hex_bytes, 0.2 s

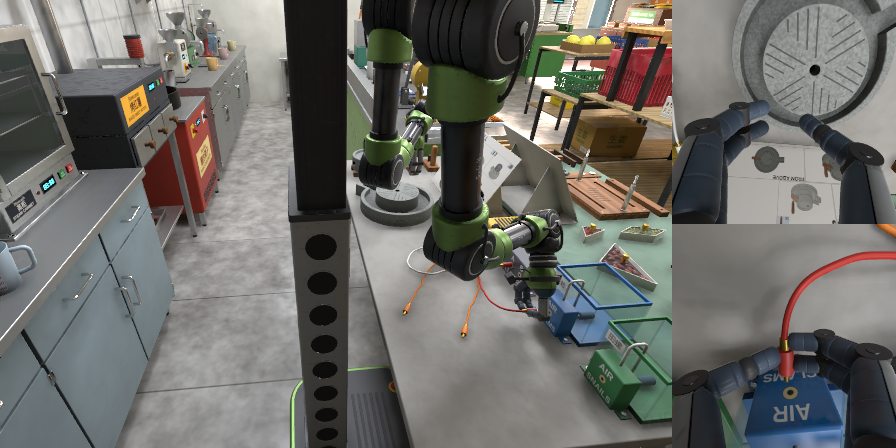R 486 718 731, -3 100 0, -5 -1 100, 6, tips 0 -11 126, 12 11 130, -12 13 130. L 280 573 1336, 0 100 0, -10 0 100, 29, tips 0 24 145, 12 -22 147, -12 -22 147. Base. Camera 764, 0 52 85, 100 1 0

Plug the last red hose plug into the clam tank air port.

7D67FE826800800800FFF800800800800800800800800800800800800800800800C49800800800800800800800800800800800800
